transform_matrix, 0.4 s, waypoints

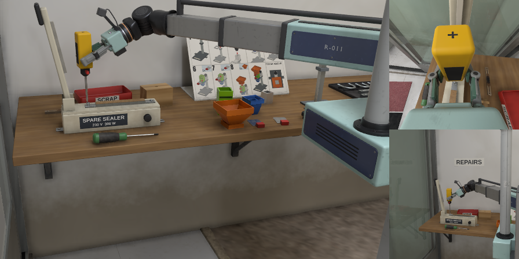R 624 706 988, -12 87 -47, 99 15 2, 41. Base. Camera -733 817 1296, 88 -31 -37, -32 -95 3
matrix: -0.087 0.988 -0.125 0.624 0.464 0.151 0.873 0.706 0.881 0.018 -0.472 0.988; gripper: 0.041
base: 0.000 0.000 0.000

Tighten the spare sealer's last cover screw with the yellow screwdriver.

matrix: -0.087 0.988 -0.124 0.624 0.464 0.151 0.873 0.705 0.882 0.018 -0.471 0.983; gripper: 0.032
